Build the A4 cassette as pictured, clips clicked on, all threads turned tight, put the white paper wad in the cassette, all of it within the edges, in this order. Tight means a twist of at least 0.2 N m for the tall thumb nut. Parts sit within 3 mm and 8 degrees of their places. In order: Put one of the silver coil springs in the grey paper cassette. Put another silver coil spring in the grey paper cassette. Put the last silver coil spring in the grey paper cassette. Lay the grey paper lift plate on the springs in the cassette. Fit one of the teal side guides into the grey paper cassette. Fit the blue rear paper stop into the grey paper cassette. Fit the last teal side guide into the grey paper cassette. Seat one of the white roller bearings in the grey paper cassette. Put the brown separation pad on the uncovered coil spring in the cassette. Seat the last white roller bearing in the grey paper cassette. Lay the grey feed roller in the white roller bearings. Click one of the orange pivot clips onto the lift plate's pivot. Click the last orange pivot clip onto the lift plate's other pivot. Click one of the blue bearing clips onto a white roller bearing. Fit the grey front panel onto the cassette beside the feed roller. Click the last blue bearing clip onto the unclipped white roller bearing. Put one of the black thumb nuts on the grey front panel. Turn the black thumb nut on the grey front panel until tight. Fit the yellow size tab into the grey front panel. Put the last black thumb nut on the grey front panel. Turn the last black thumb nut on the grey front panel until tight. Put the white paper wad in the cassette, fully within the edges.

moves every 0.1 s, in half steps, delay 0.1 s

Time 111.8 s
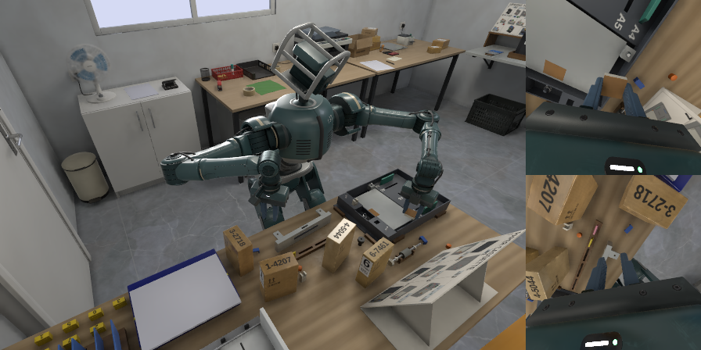C538 R501675419500600500405500532026e428635432 L632705451500600500573500431036e661642520

L374504534501528502500
L379504533501528502500e482502451
L391504531501524502500e476498445
L429516521500516500500
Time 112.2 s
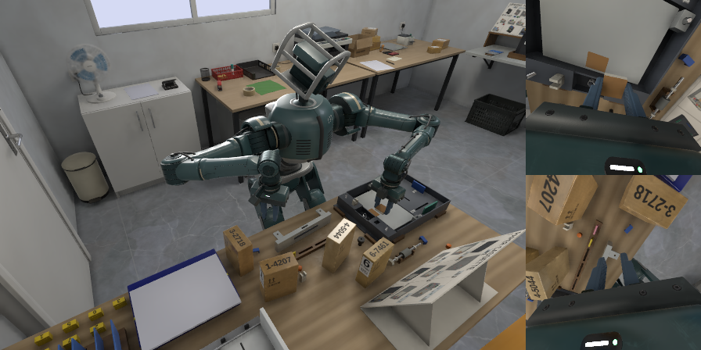C538 R501675419500600500405500532026e428635432 L606705458500600500557500418036e658643512

L471530509
L494528501
L499514498
hold
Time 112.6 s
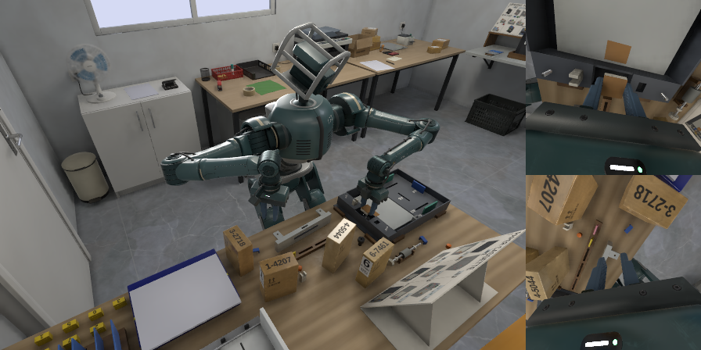C538 R501675419500600500405500532026e428635432 L597709461500600500551500414036e656645507

L500502500
hold
hold
hold
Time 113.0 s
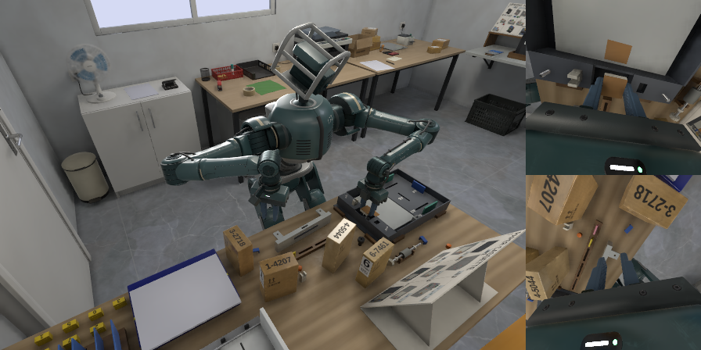C538 R501675419500600500405500532026e428635432 L597710461500600500551500414036e656646507

L501502502
L499506503
L497510504503502501500
L496510505
L497510504
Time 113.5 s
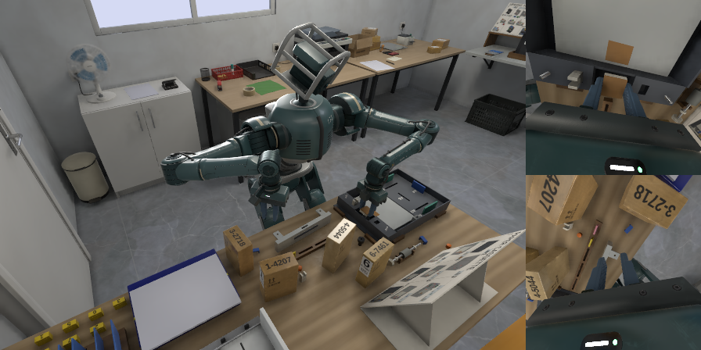C538 R501675419500600500405500532026e428635432 L597711461500600501551501414036e656646507

L499512503
L500512500
L502512499
L500512500
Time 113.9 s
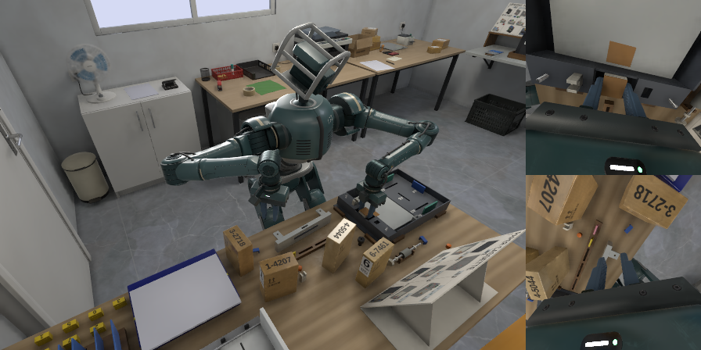C538 R501675419500600500405500532026e428635432 L596714462500600501551501414036e655647507

L501512502
L500508500
L500500500
hold
hold
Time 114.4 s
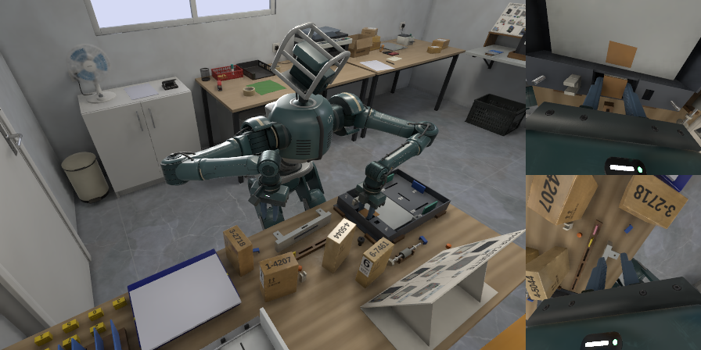C538 R501675419500600500405500532026e428635432 L596715462500600501551501414036e655648507

hold
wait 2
L500500500500500500510
L500500500500500500507
hold
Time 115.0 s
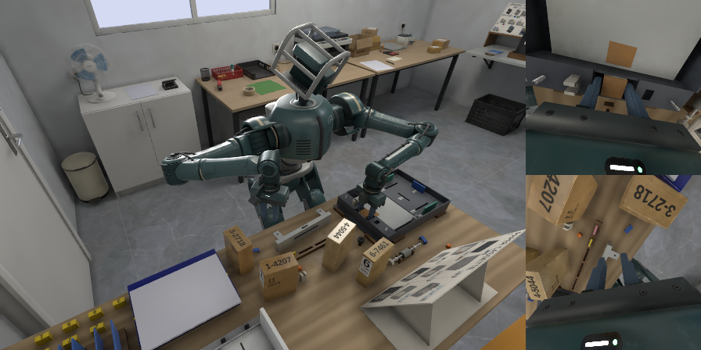C538 R501675419500600500405500532026e428635432 L596715462500600501551501414046e655648507

L500488500
L500470500
L507450501499492503500
L516438505498480505500
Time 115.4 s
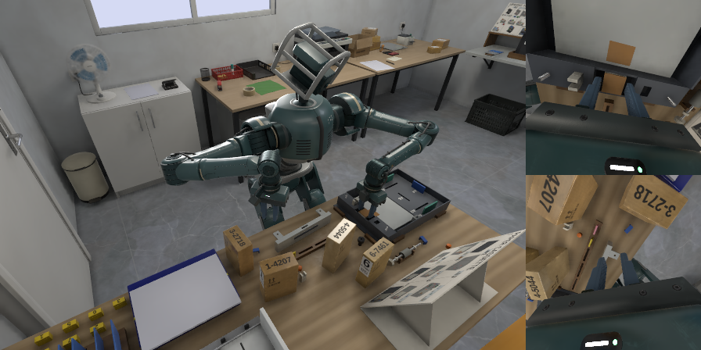C538 R501675419500600500405500532026e428635432 L596711462499600501551501414043e655647507

L532442507499462510500
L544460510499444514497
L553472509500434516500
L554476511501432518500
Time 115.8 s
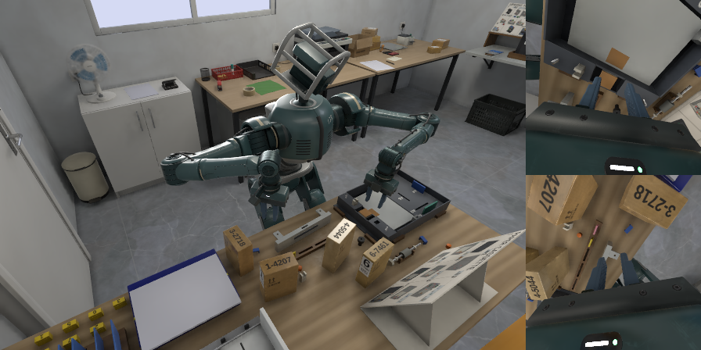C538 R501675419500600500405500532026e428635432 L604701463492600499575505434040e660643516

L554474511502432520500e517490575
L554474511505432520500
L554474511506432519500
L554474511509432520500
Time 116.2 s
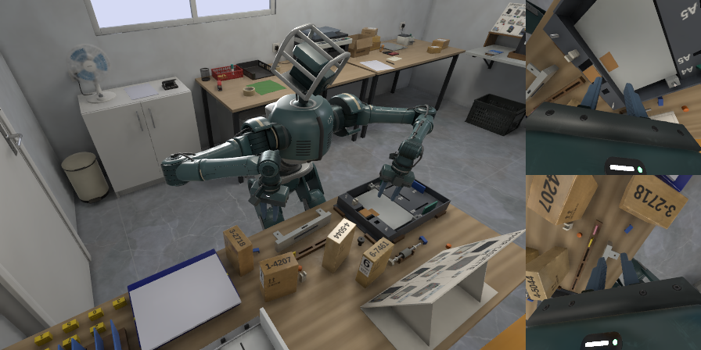C538 R501675419500600500405500532026e428636432 L615695465480598494596519478040e663642532

L554474511512434521497
L554474511513434523500
L552474512515436523500
L552474512518436524500
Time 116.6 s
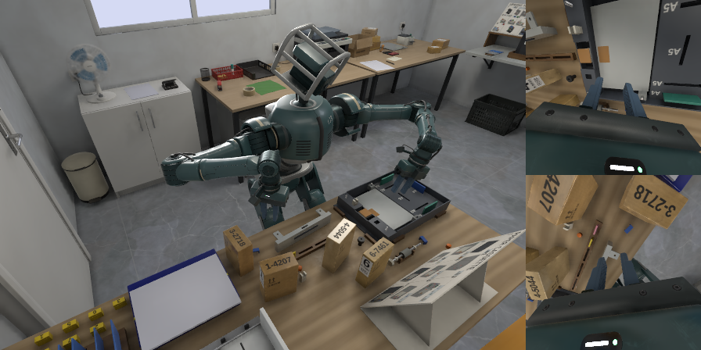C538 R501675419500600500405500532026e428636432 L626690467468594489590533527037e663642545

L554474511518438524500e494492535
L554474511520438523500e495492532
L554474511521438525497e494492526
L554474511525438528500
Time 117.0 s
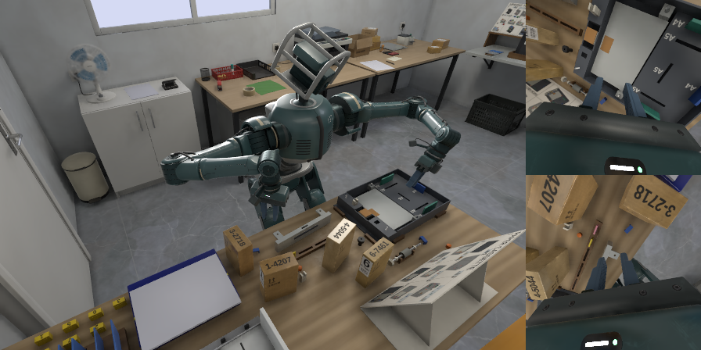C538 R501675419500600500405500532026e428635432 L638684470458589485562540568037e663640552

L554472511527440528500
L554472511527442528500
L553472509529444527500
L554472511532444528500
